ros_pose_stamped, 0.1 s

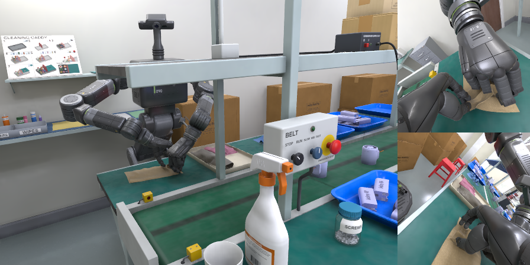R 451 -180 20, 15 17 -97, 2 98 17, 28, tips 15 25 125, 24 69 126, 6 68 125, -10 40 62, -21 40 57. L 540 -184 21, -10 -1 -99, -9 100 0, 0, tips 16 -31 124, 23 -45 124, 7 -45 124, -10 -43 56, -22 -42 51. Base. Camera 1482 -620 461, -83 49 -27, 51 86 -5
right_pose: {position: {x: 0.4513, y: -0.1804, z: 0.0202}, orientation: {x: 0.018, y: 0.994, z: 0.086, w: 0.072}}
right_gripper: {position: 0.0284}
right_thumb: {thumb_x: 0.0153, thumb_y: 0.0253, thumb_z: 0.1247}
right_index: {index_x: 0.0241, index_y: 0.0690, index_z: 0.1258}
right_middle: {middle_x: 0.0062, middle_y: 0.0683, middle_z: 0.1254}
right_ring: {ring_x: -0.0100, ring_y: 0.0405, ring_z: 0.0621}
right_little: {little_x: -0.0210, little_y: 0.0397, little_z: 0.0573}
left_pose: {position: {x: 0.5401, y: -0.1837, z: 0.0209}, orientation: {x: 0.046, y: -0.998, z: 0.002, w: 0.051}}
left_gripper: {position: 0.0000}
left_thumb: {thumb_x: 0.0157, thumb_y: -0.0306, thumb_z: 0.1238}
left_index: {index_x: 0.0234, index_y: -0.0450, index_z: 0.1239}
left_middle: {middle_x: 0.0071, middle_y: -0.0448, middle_z: 0.1243}
left_ring: {ring_x: -0.0100, ring_y: -0.0430, ring_z: 0.0559}
left_little: {little_x: -0.0218, little_y: -0.0416, little_z: 0.0510}
base: {forward: 0.0000, left: 0.0000, turn_left: 0.000}

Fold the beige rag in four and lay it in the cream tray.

right_pose: {position: {x: 0.4514, y: -0.1773, z: 0.0208}, orientation: {x: 0.018, y: 0.994, z: 0.086, w: 0.072}}
right_gripper: {position: 0.0394}
right_thumb: {thumb_x: 0.0153, thumb_y: 0.0196, thumb_z: 0.1247}
right_index: {index_x: 0.0240, index_y: 0.0735, index_z: 0.1260}
right_middle: {middle_x: 0.0062, middle_y: 0.0738, middle_z: 0.1256}
right_ring: {ring_x: -0.0100, ring_y: 0.0404, ring_z: 0.0640}
right_little: {little_x: -0.0207, little_y: 0.0397, little_z: 0.0590}
left_thumb: {thumb_x: 0.0166, thumb_y: -0.0473, thumb_z: 0.1186}
left_index: {index_x: 0.0209, index_y: -0.0389, index_z: 0.1216}
left_middle: {middle_x: 0.0053, middle_y: -0.0384, middle_z: 0.1206}
left_ring: {ring_x: -0.0101, ring_y: -0.0432, ring_z: 0.0557}
left_little: {little_x: -0.0214, little_y: -0.0415, little_z: 0.0510}
